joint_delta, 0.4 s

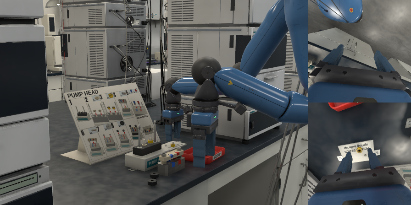R joints 14 25 59 0 -84 3, 563 -339 49, 0 0 -100, 29 96 0, 48. L joints 21 -23 138 0 -115 -21, 264 287 182, 0 0 -100, 0 100 0, 94. Torso joints 791. Base. Camera 16 1274 506, 36 -92 -18, -93 -37 0

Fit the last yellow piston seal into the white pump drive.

R501514429500558500486 L501500500500500499500 B500500500
